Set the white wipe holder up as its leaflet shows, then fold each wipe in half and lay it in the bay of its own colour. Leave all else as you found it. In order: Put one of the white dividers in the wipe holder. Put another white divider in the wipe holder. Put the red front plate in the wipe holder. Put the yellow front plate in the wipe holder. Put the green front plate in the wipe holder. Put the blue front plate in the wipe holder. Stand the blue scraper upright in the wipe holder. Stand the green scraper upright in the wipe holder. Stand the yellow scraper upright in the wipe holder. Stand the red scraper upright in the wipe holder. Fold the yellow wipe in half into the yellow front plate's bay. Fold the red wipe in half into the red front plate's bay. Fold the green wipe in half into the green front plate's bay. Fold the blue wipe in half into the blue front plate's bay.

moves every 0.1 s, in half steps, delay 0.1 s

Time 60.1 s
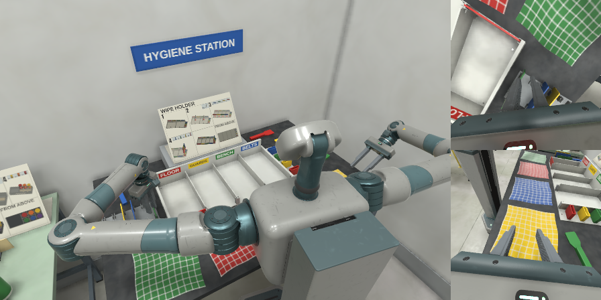C537 R652717490431564467457500590054e707656429 L406724442501600500457500410024e383659361

L422500502500550502500
L422500502500550502500
L422500502500550502500
L422500500500548500500
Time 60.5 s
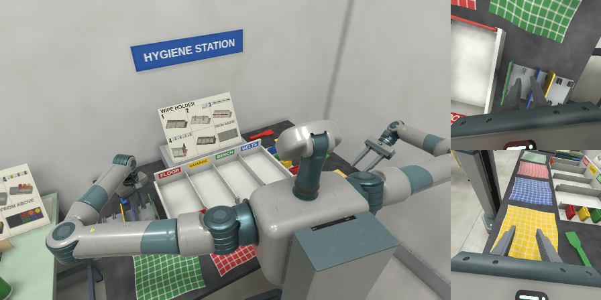C537 R652717490431564467457500590054e707656429 L394725443500600500434500425024e383659359

L422502500500548500500
L422502500500548500500
L428508502502542502500
L436514502502534502500
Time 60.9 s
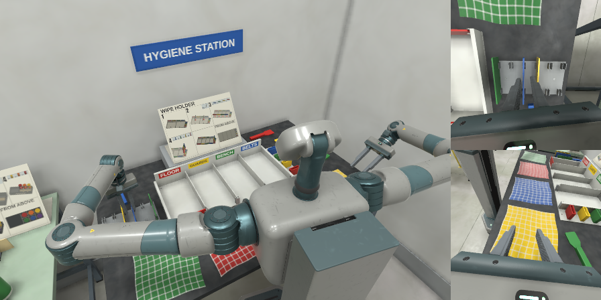C537 R652717490431564467457500590054e707656429 L382725443501600500417501445024e383659358

L448522501500522502500
L462526501500512502500
L476522501
L486514498
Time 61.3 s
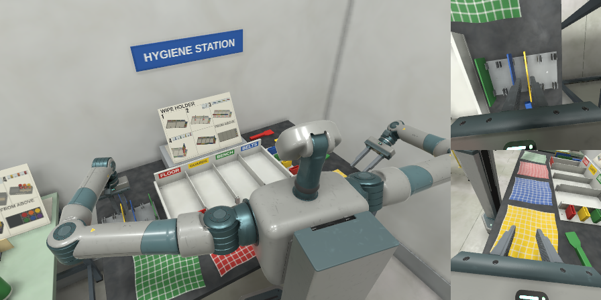C537 R652717490431564467457500590054e708656429 L373729444501600500410500456024e383660359

hold
hold
hold
hold
L500502498
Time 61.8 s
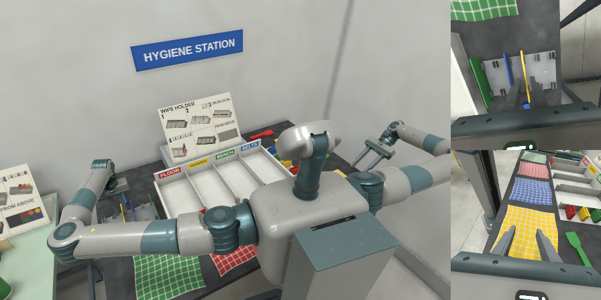C537 R652717490431564467457500590054e708656429 L372730444500600500410500456024e383660359

L500504498
L500514498
L500524498
L500538498
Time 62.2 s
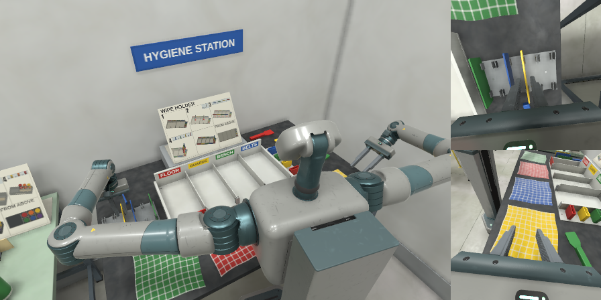C537 R652717490431564467457500590054e708656429 L372731444500600500410500456024e383660359

L500544500
L500544500
L500540498e498502508
L500528498
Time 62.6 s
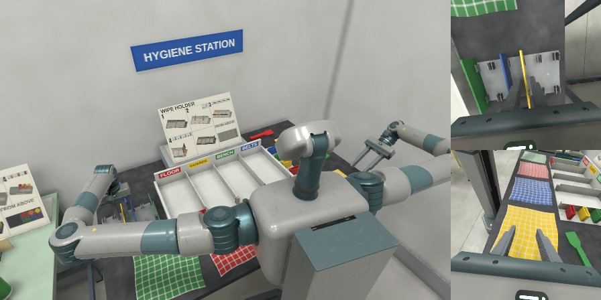C537 R652717490431564467457500590054e707656429 L372738444500600500410500456024e383662360

L500516498
L500506498
hold
hold
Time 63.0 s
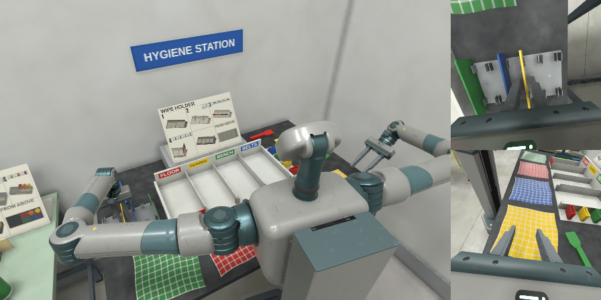C537 R652717490431564467457500590054e708657429 L372741444500600500410500456024e383661360

L500500498500500500476
hold
hold
hold
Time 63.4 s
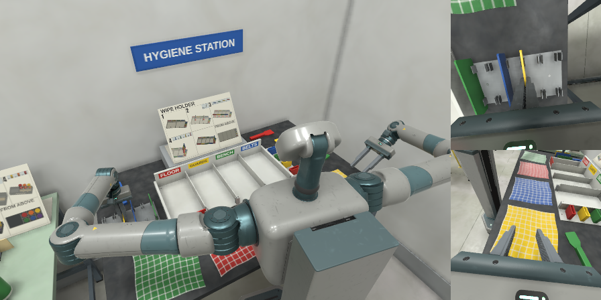C537 R652717490431564467457500590054e708657429 L372741444500600500410500456002e383661360

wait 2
L500496498
L500490498
L500472498
L500454498
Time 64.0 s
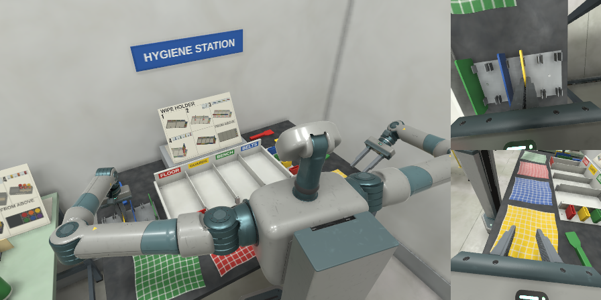C537 R652717490431564467457500590054e708657429 L372741444500600500410500456003e383661360

L502434498
L504422498
L512422500500494500500
L526428501500488500500
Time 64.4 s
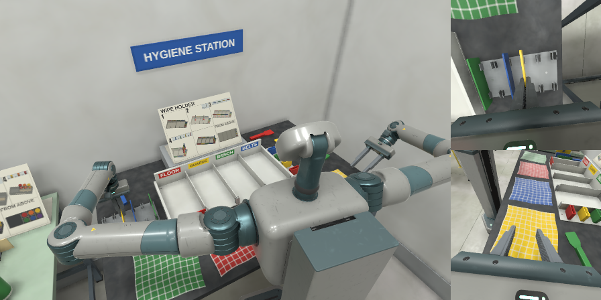C537 R652717490431564467457500590054e708657429 L373729444500600500411500455003e383659359

L550442505500476500500
L574456508500464500500
L598472511500456498500
L612484513500452498500
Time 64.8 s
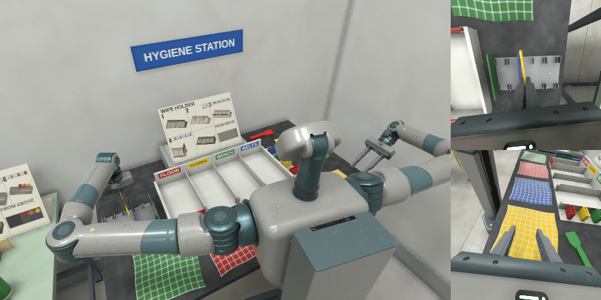C537 R652717490431564467457500590054e708657429 L380722445499600500417500444003e383658359

L620492513500450498500
L624498513500450498500e499498538
L626500513500450498500e499496548
L628500513500450498500
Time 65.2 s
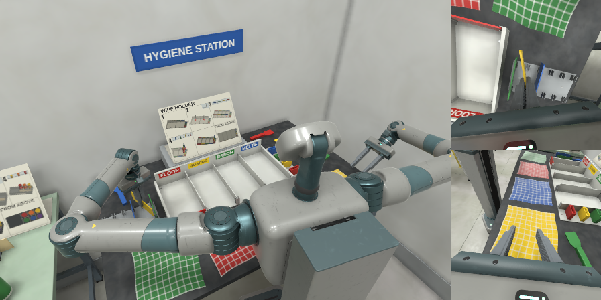C537 R652717490431564467457500590054e708657429 L399721448499600500436500423003e383658363

L628500513500450498500
L626498513500450498500
L626500515500450498500
L628500515500448498500
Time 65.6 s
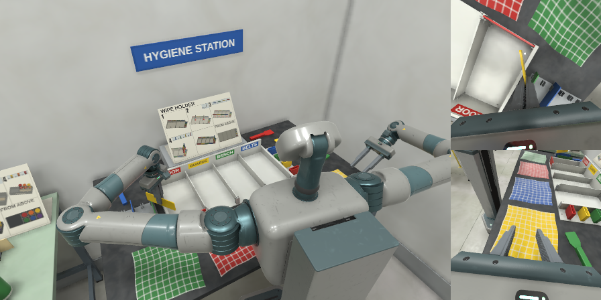C537 R652717490431564467457500590054e708657429 L420721450499600500459500409003e383658372

L628500515500448498500e514502592
L630500513500448498500e519496598
L628500513500448498500
L626498513500450498500
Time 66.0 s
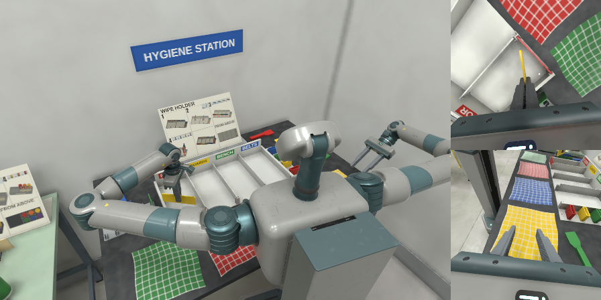C537 R652717490431564467457500590054e708657429 L440721453499600500486500401003e385658386

L626498513500450498500
L626500513502448498500
L628500513502448498500
L626502513500448498500
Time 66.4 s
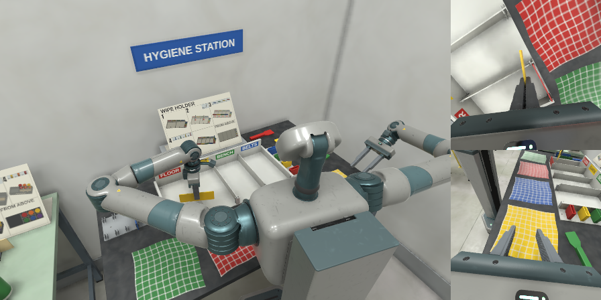C537 R652717490431564467457500590054e708657429 L461721456500600500515500401003e391659404

L618504513500452498500e565498614
L606508511500458500500e563500602
L582520508500470500500
L558530504
